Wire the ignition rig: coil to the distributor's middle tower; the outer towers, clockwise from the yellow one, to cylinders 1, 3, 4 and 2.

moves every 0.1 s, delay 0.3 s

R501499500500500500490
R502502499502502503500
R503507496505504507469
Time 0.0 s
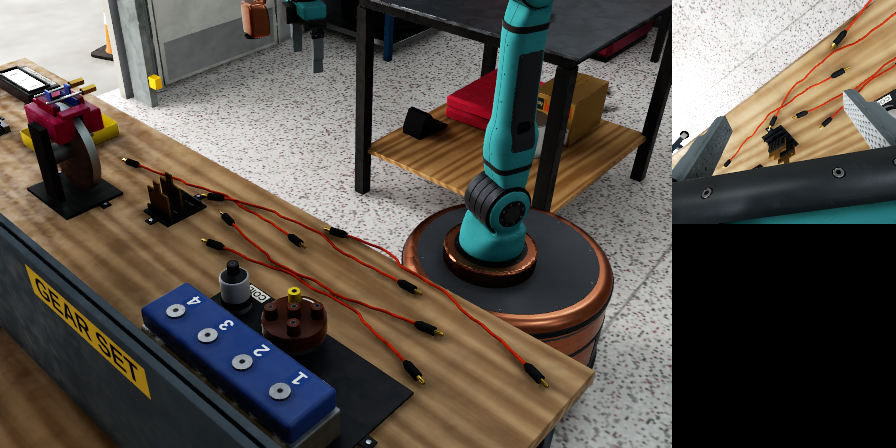C536 R483650600500600500538500408110

R506517490509508515500
R508529484514512524471
R511538478514514531500
R512543473511513535482
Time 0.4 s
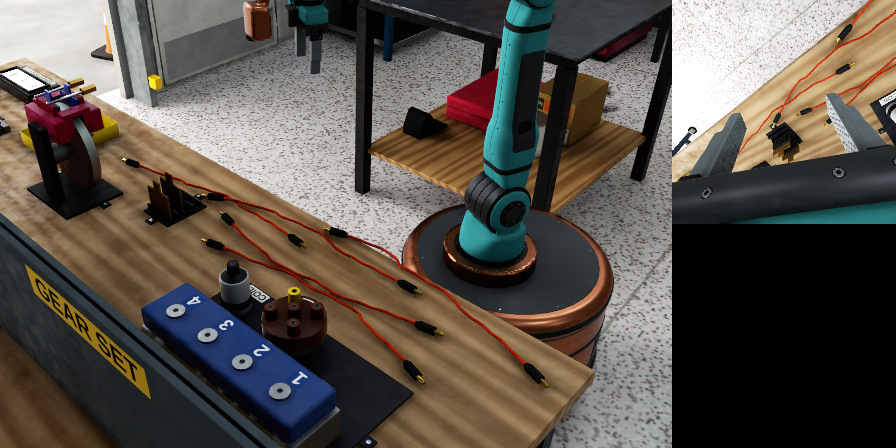C536 R484653598492599506533509406074

R513546470506511534500
R514549469501509531496
R515551468497509526500
R516553469493511521500
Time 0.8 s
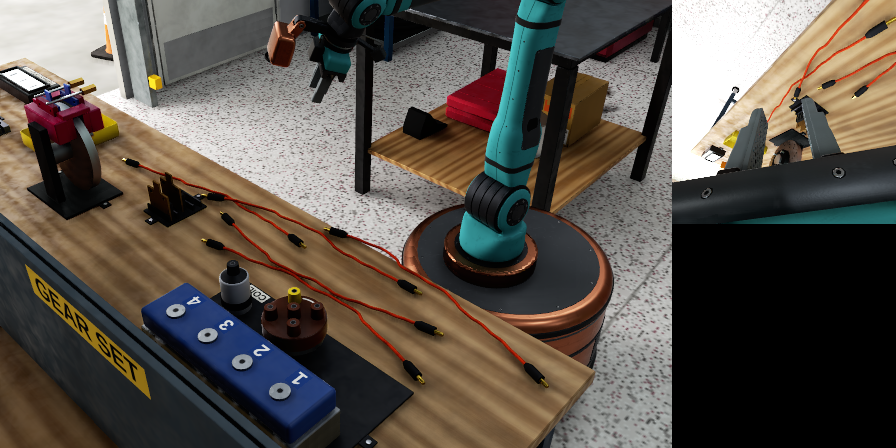C536 R488669589455586525507531405035

R517555469491513517500
R517557470490515514500
R516558471489516512500
R514557473489516511500
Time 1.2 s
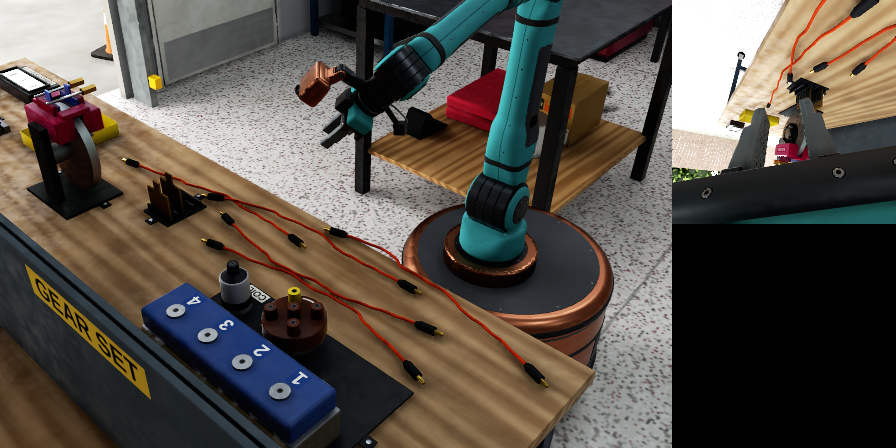C536 R493686578436572528487526404031

R510556479490516510500
R503555487492515508500
R497545495494511505500
R494530501
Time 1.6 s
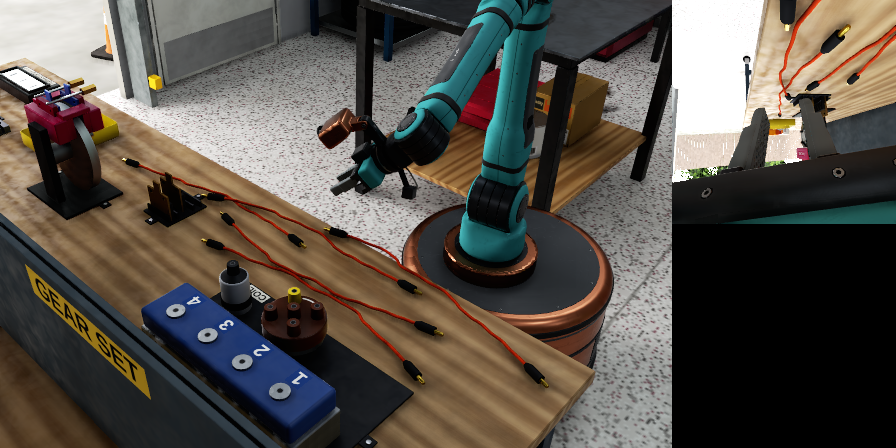C536 R499711566430564533462506408031

R496514504499502500500
R498505503
hold
hold
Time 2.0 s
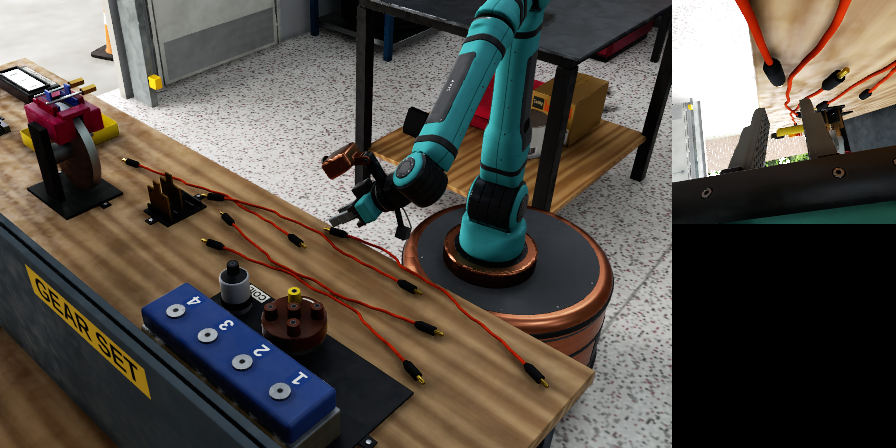C536 R498725565431563537453500412031

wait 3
R501498502
R501497502
hold
hold
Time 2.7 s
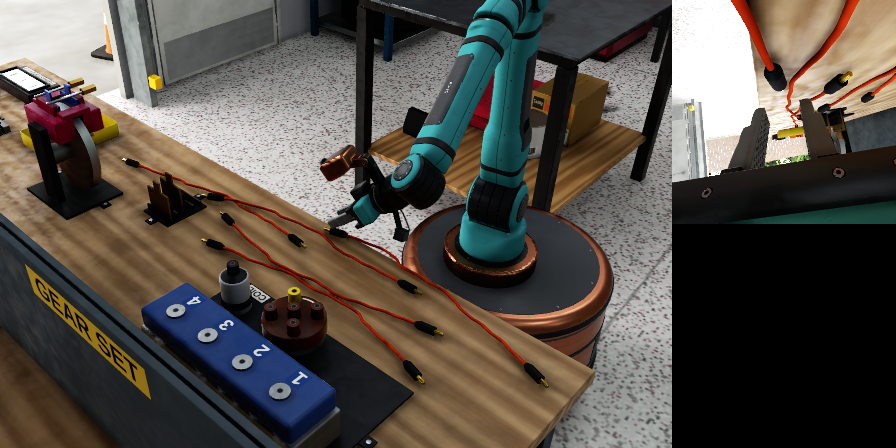C536 R498725565431563537453500412031

hold
R501504500
R502509500
R502515500
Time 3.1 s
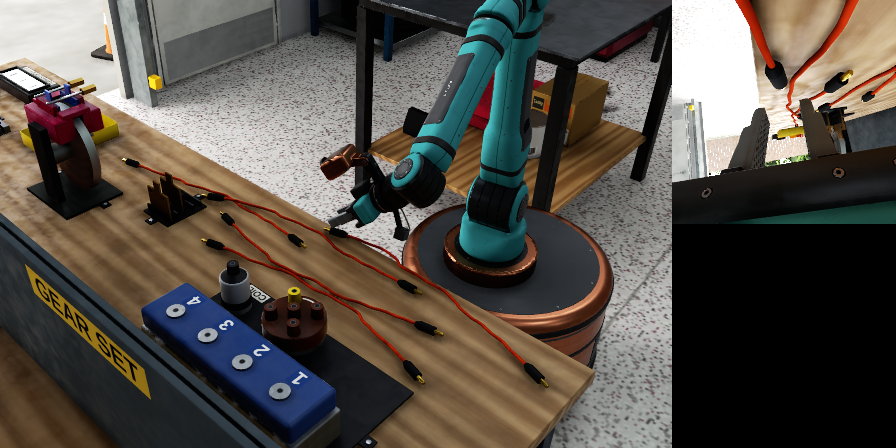C536 R498725566431563537453500412031

R502517500
R501515501
R501511501
R501505501499500500500
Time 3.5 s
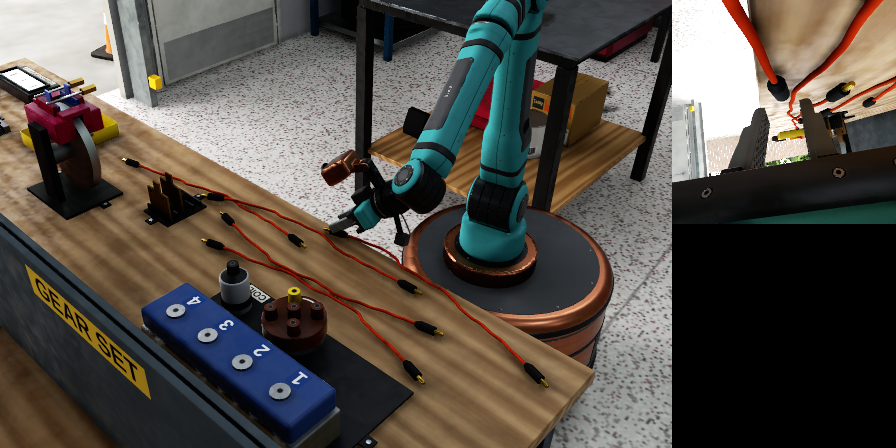C536 R498729565431563537453500412031

hold
hold
R500499501500500500469
hold
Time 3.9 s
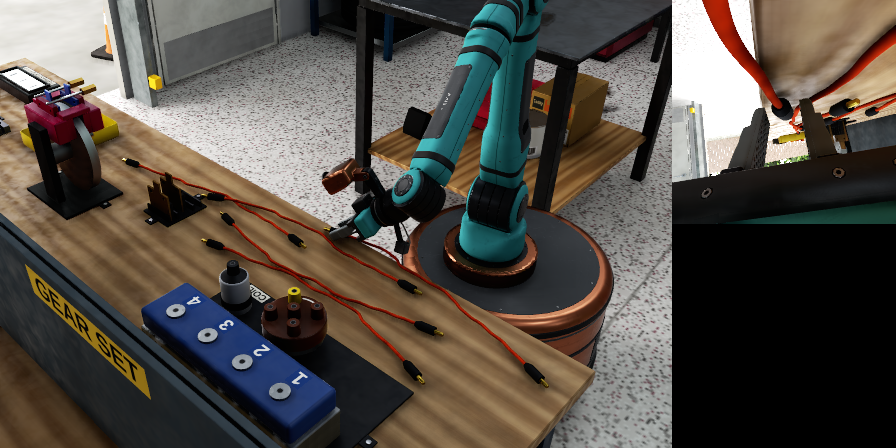C536 R498733565431563536453500412031

hold
hold
hold
hold
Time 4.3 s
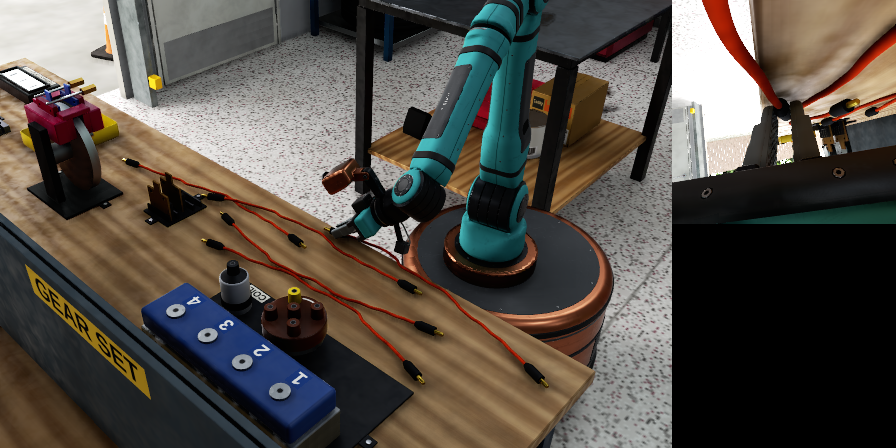C536 R498733565431563536453500412011

R500492501
R499484502499501500500
R495469505495502500500
R490456509491504500500
R482446514484506501500
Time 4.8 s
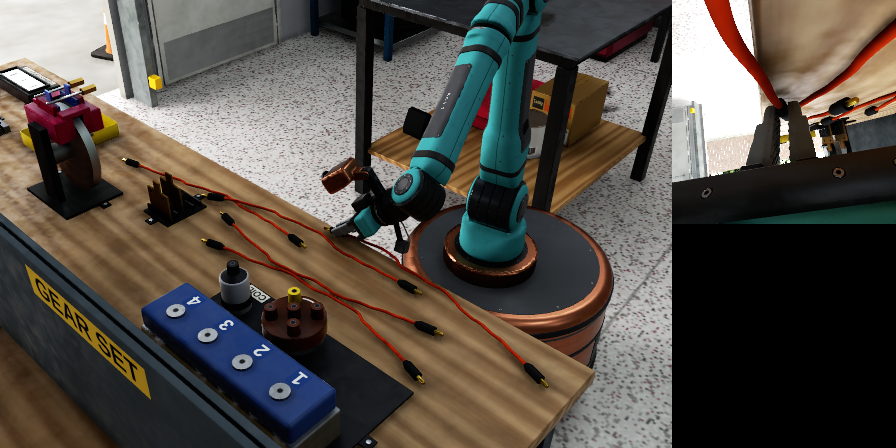C536 R498731565432563537453500412010

R473443517478508501500
R464443514471512500500
R458446505465515497500
R456457487461519492500
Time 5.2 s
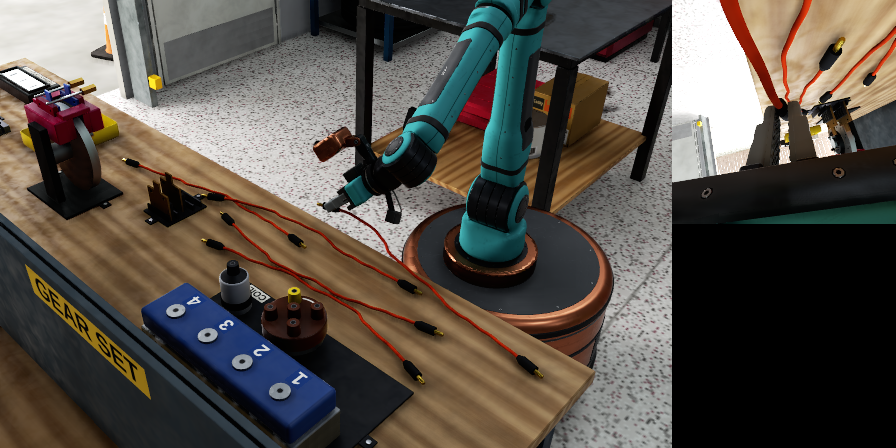C536 R493715568434568531448487416010

R457469470460521486500
R460482454460520480500
R463489445461518477500
R467494441463516475500
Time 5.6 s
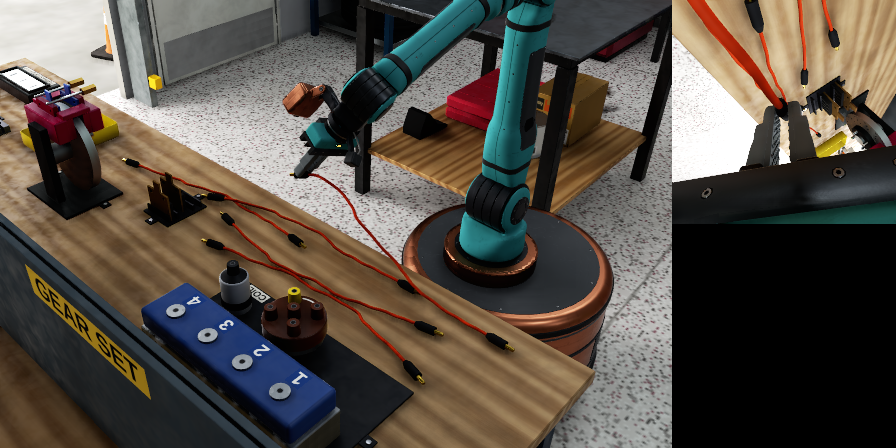C536 R478697568444583509429459442010

R470496439464514474500
R472498440466511474500
R474499442469509476500
R479502446474507480500
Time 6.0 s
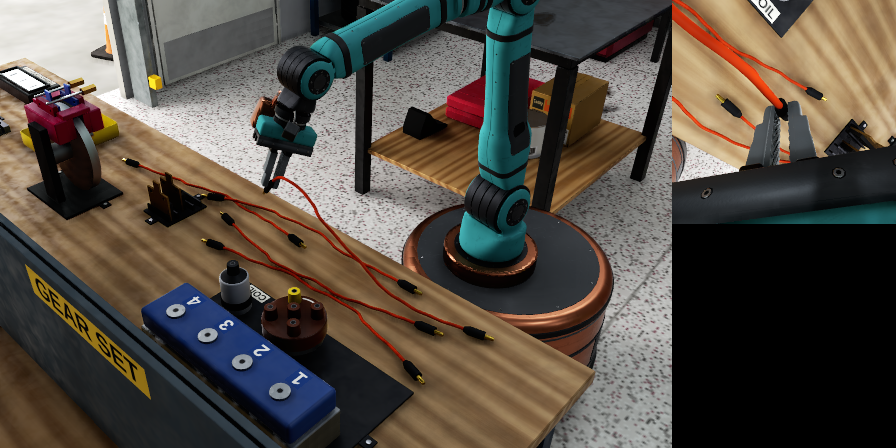C536 R462694544474592471406469486010

R484505452479506484500
R491505465486503490500
R497505478493501495500
R501503490
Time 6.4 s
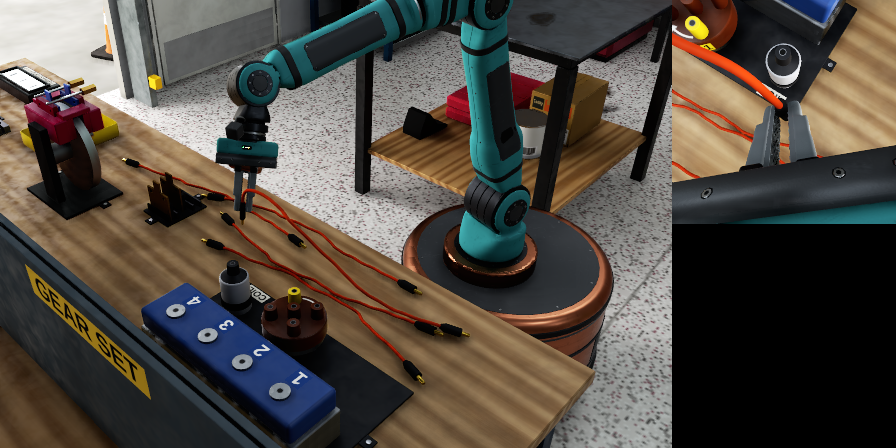C536 R454694525493583445400493502010

hold
hold
hold
hold
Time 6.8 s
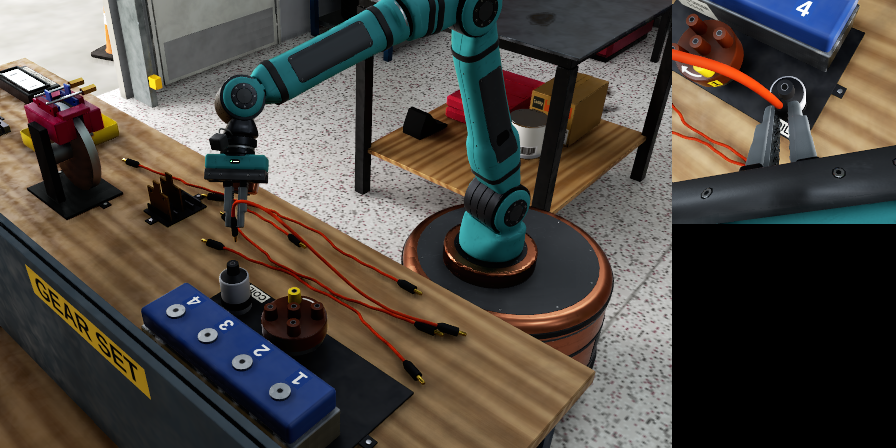C536 R452696517497578437400500504010

hold
R502500501
hold
hold
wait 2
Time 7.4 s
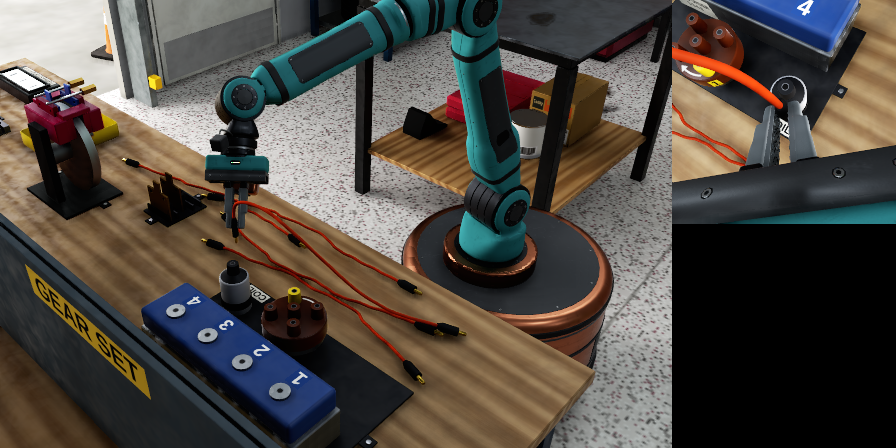C536 R452696517497578438400500504010

R499499491498501499500
R497501482
R496504477498500500500
R497505479
R499505485
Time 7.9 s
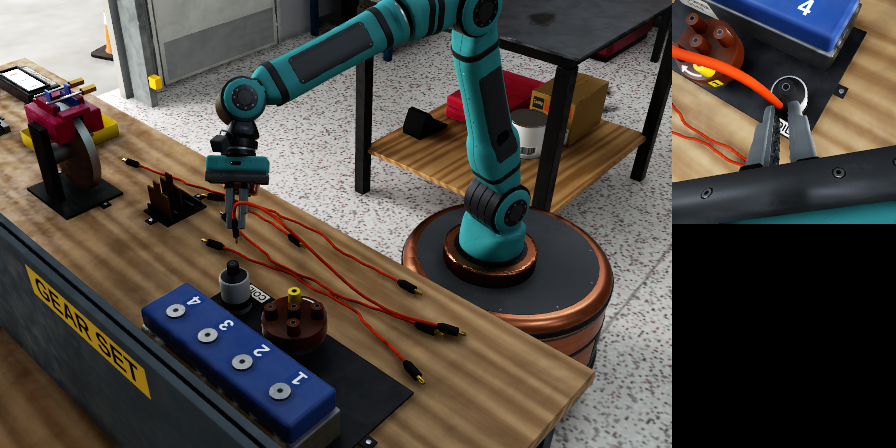C536 R452696515497577437400500505010

R501506491
R501507497
R501507500500502500500
R500506501500508500500
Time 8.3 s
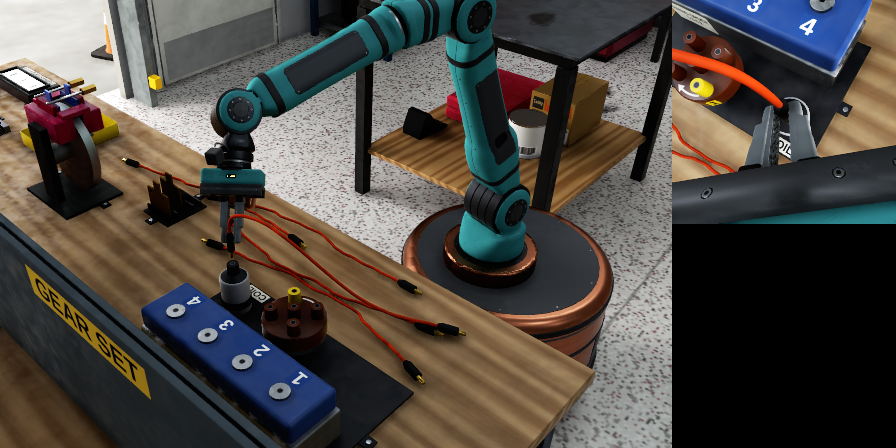C536 R451698508497577436400500505012

R501504501499515500500
R501504500499520500500
R501506500500520499500
R501507500501517499500
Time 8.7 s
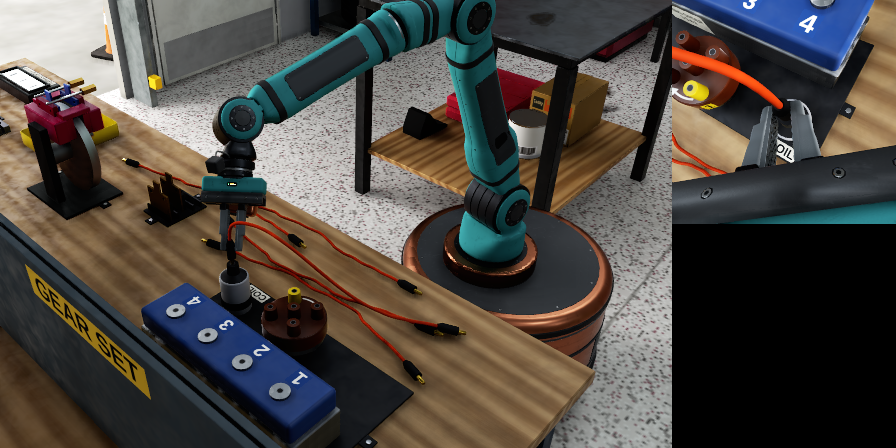C536 R451702507495577436400500508015

R501509500500513499500
R500509500501507499500
R500511500502503499500
R500512499
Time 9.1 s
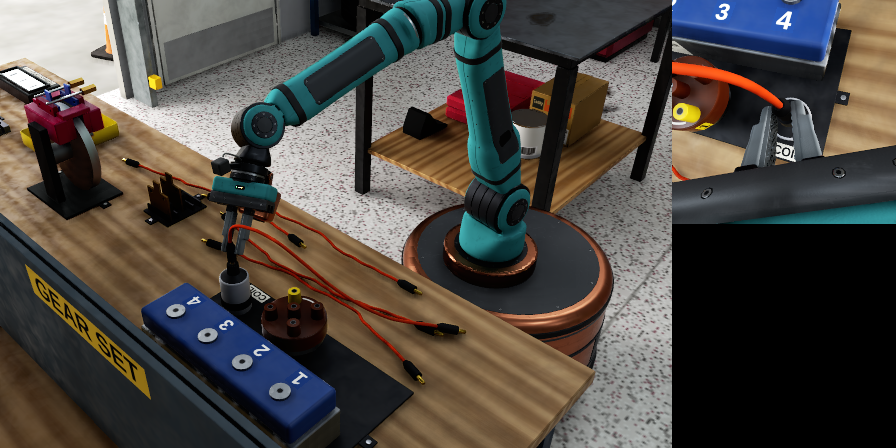C536 R451703507478577439406500535016

R500513499503500499500
R500510499502500499500
hold
hold
